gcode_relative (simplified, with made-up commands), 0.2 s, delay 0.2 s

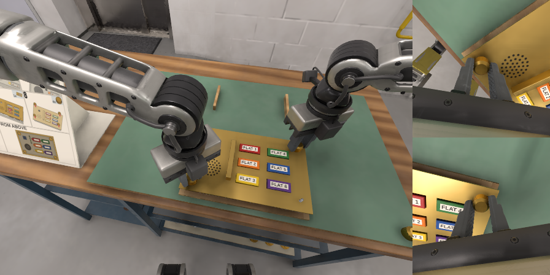R 380 -223 65, 0 0 -100, 28 -96 0, 24. L 294 33 65, 0 0 -100, 52 -86 0, 24. Base. Head 0 53. Camera 114 0 448, 60 0 -80, 0 -100 0

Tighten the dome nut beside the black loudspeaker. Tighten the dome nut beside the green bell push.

T1 G91 G1 X0.0 Y0.0 Z0.0 A0.0 B0.0 C-25.7 S20.2
T2 G91 G1 X0.0 Y0.0 Z0.0 A0.0 B0.0 C-25.7 S21.1
